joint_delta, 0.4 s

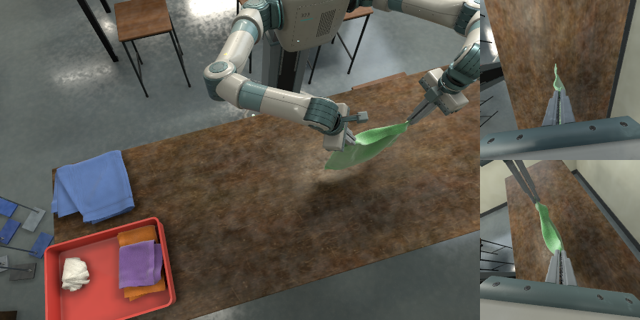R joints 108 35 -87 77 -56 80 -12, 687 -116 349, 3 56 -83, 85 -45 -27, 3. L joints 110 23 -83 72 -72 103 -29, 676 106 351, 1 -13 -99, 99 11 -1, 4. Torso joints 734. Base. Camera 1034 -548 1238, -40 8 -91, 28 96 -4

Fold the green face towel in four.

R511524496469524546460499 L505439506429496510422498 B500500500
